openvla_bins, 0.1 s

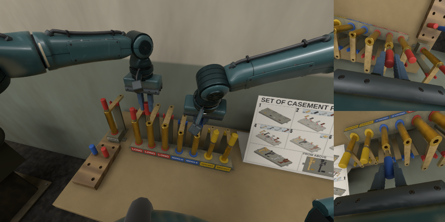R 115 32 479, 9 44 89, -97 -15 17, 20. L -72 -14 495, 1 77 64, -97 -14 18, 20. Base. Camera 576, 0 -77 -64

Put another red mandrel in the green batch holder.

128 131 129 128 128 128 0 128 130 130 128 128 128 0 128 128 128
